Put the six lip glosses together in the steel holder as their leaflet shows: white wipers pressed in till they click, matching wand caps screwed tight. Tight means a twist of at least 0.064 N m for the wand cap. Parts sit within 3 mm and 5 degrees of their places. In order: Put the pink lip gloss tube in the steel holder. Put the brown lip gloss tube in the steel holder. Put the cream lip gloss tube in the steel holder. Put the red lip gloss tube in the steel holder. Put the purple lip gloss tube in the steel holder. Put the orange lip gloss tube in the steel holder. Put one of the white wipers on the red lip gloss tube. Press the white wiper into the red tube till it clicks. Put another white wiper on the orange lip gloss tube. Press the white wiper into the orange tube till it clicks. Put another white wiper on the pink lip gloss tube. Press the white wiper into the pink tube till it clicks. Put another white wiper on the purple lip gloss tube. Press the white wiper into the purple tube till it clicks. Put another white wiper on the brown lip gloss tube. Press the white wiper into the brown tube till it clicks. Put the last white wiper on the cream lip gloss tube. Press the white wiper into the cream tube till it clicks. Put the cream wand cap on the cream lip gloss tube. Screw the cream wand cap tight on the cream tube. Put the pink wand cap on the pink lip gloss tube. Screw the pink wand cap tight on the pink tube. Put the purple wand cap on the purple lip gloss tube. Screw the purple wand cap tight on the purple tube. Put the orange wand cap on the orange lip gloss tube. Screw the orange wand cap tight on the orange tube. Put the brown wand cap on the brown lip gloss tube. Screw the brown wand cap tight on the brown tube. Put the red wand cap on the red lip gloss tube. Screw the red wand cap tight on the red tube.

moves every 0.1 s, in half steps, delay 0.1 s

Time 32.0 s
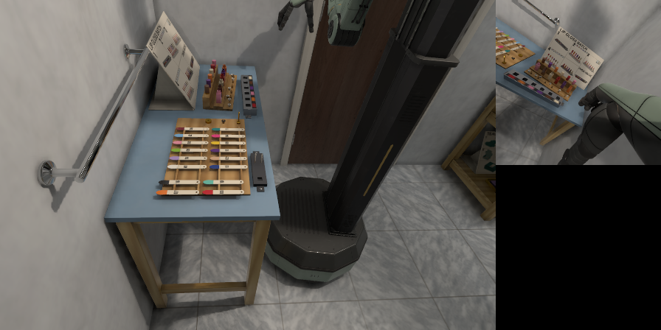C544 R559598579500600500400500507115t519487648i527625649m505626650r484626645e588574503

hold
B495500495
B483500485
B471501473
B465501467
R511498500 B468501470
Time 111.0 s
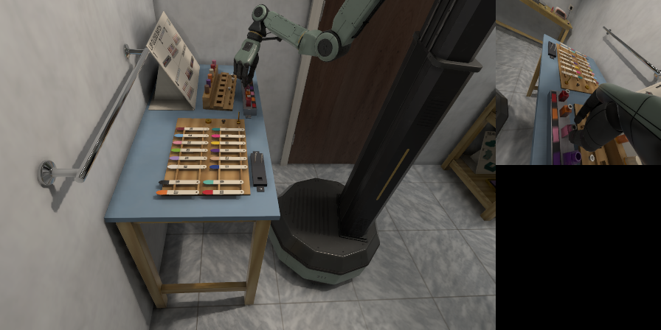C544 R507640528500600500448500415008t519537649i521575651m508553588r486548579e579585496

hold
Ri500499499
R500494500m500500501
R502482501
R504478506
R509484515
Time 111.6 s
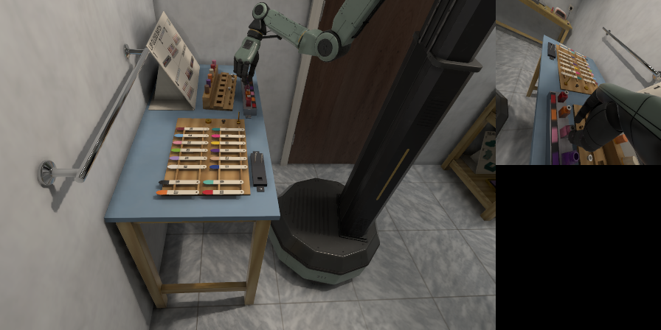C544 R507638529500600500448500415008t520537649i521575650m508553590r486548580e579585496

R509490515
R505496509
hold
hold
hold
R504504506
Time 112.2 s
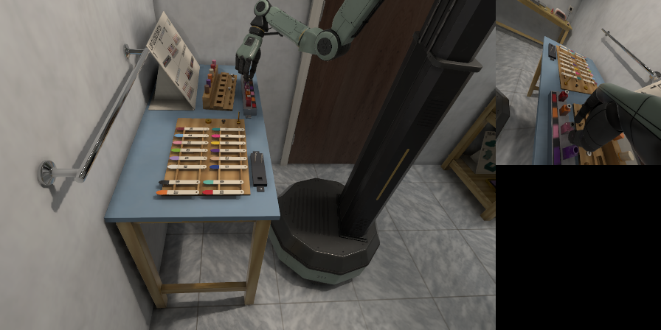C544 R509636531500600500448500415008t520537649i521575650m508553590r486548580e579584497

R508508512
R507510509
R501510503501500498500
R500512500
R500514500
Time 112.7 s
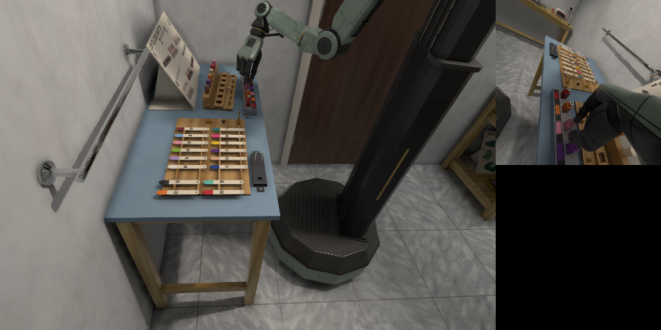C544 R510638533500600500448500415008t520537649i521575650m508553590r486548580e579584498

R501518498
R503524499i500502501
R502524501
R502526501i499504502
Ri499505502
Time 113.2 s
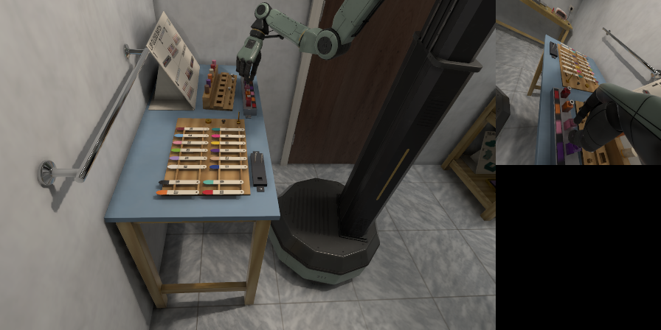C544 R509639533499600500448499415007t520537649i521572649m508553590r486548580e578584498

R502526501i499506502
R502526501502500496500i499507502
Ri499508503
R502524501i499508503
R499508502502506496500i499509503
R492494503502518496500i499510502
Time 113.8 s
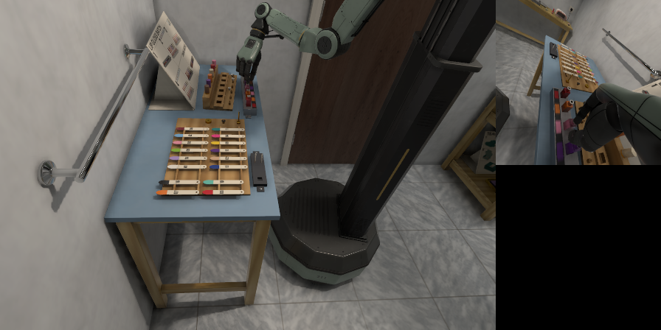C544 R509639533499600499448499415007t520537649i521573650m508553590r486548580e578584499

R479488509502538496500i499507501
R469484513501556498500i499504500
R466488514502566501500i500497499
R466496514502568501500i501495499
R463500515502568501500i501495499
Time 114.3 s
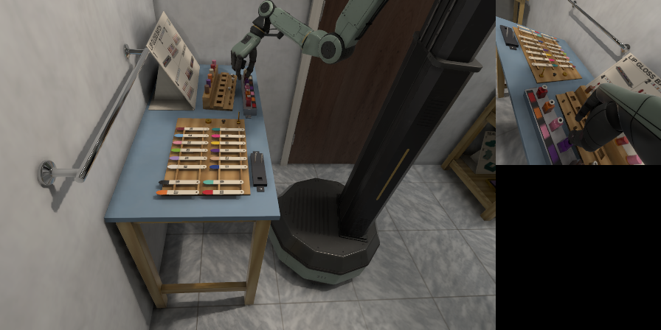C544 R502636536501600500415501447010t520537649i520579651m508553590r486548580e582586495

R463500517501568503500
R465500516501564503500
R468500515502562501500
R474502511502560501500
R478504510501556503500
